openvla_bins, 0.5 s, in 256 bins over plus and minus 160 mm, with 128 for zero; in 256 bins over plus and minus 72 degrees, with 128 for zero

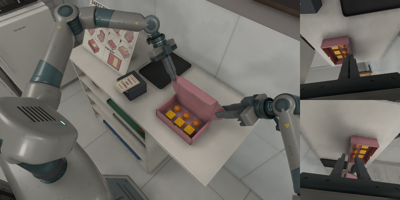R 294 48 785, -42 11 90, -73 55 -41, 34. L 115 -103 899, 42 83 36, 73 -55 41, 2. Camera 819, 0 -59 -80

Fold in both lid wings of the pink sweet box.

131 127 130 129 128 126 0 129 128 128 128 128 127 0
